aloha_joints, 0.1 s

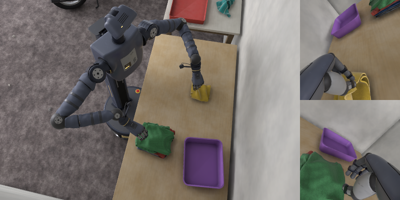R joints 49 82 -70 138 21 -47 68, 458 -252 972, 30 7 -95, 93 22 31, 20, tips 15 29 124, 21 65 126, 4 65 125, -13 64 121, -27 66 109. L joints 12 64 -29 114 63 -45 -4, 473 273 868, 7 -5 -100, -79 60 -9, 0, tips 14 -38 125, 16 -52 126, 6 -45 63, -10 -43 56, -22 -42 51. Torso joints 720. Base. Camera 837 -553 2382, -32 32 -89, 74 67 -2
[0.217, 1.124, -0.511, 1.997, 1.105, -0.789, -0.064, 0.00, 0.014, -0.038, 0.125, 0.016, -0.052, 0.126, 0.006, -0.045, 0.063, -0.010, -0.043, 0.056, -0.022, -0.042, 0.051, 0.855, 1.424, -1.219, 2.411, 0.361, -0.829, 1.181, 0.21, 0.015, 0.029, 0.124, 0.021, 0.065, 0.126, 0.004, 0.065, 0.125, -0.013, 0.064, 0.121, -0.027, 0.066, 0.109, 0.720, 0.000, 0.000, 0.000]

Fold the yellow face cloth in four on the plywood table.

[0.221, 1.134, -0.508, 1.991, 1.129, -0.786, -0.082, 0.00, 0.020, -0.074, 0.106, 0.024, -0.016, 0.105, 0.006, -0.045, 0.063, -0.010, -0.044, 0.056, -0.021, -0.041, 0.051, 0.855, 1.424, -1.219, 2.410, 0.361, -0.829, 1.181, 0.21, 0.015, 0.029, 0.124, 0.021, 0.064, 0.126, 0.004, 0.065, 0.125, -0.013, 0.064, 0.122, -0.027, 0.067, 0.109, 0.720, 0.000, 0.000, 0.000]
